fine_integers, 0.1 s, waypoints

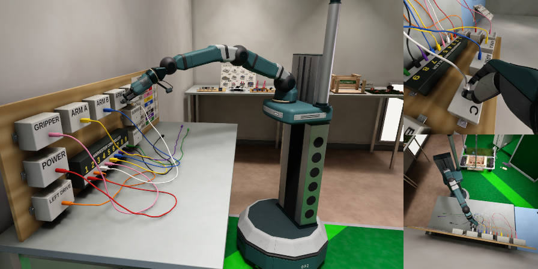R 899 161 273, 68 -41 -61, 52 86 0, 3, tips 16 33 124, 16 58 125, 7 45 63. Base. Camera 872 1351 491, -24 -92 -31, -97 25 -1
89874,16118,27346,6011,21558,-2947,334,1591,3323,12396,1600,5849,12530,695,4465,6294,0,0,0

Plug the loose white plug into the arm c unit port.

90407,15723,27137,5936,21475,-2919,0,1676,5326,11694,1968,3762,11626,692,4473,6294,11,-1,-13
